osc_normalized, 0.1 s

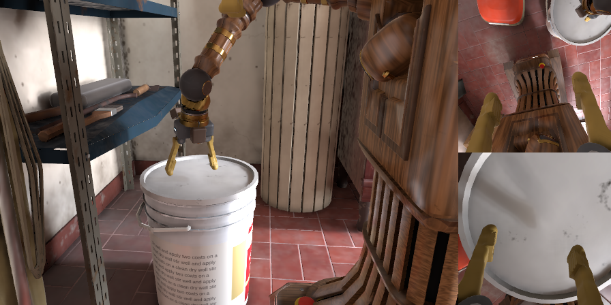R 482 -284 414, 10 -13 -99, -88 -48 -3, 100. L 359 -63 767, 0 0 -100, 0 -100 0, 100. Camera 307 525 729, 10 -94 -32, -99 -10 0

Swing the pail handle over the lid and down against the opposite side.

[0.000, 0.005, -0.002, -0.006, 0.004, 0.006, -1.00, 0.000, 0.000, 0.000, 0.000, 0.000, 0.000, -1.00]
